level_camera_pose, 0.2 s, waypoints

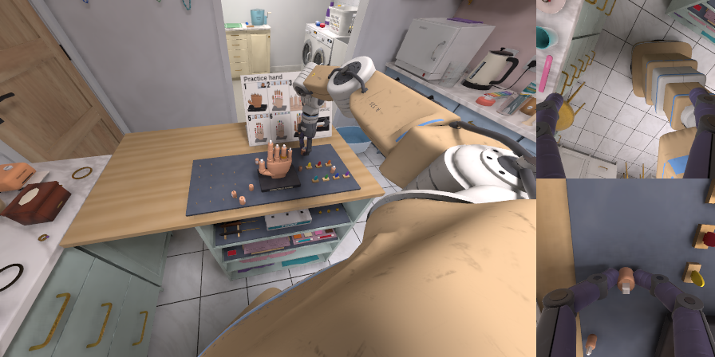R 155 498 609, 0 100 0, 22 0 -98, 12, tips 0 -14 145, 0 14 146. L -412 201 -55, 0 100 0, 76 0 65, 126, tips 0 75 146, 0 -74 147. Base. Head -40 48. Camera 537, 0 74 67, 100 0 0
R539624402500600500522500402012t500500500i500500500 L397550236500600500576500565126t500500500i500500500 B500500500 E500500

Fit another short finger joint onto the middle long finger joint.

R537617400500600500522500402000t500509496i500486494
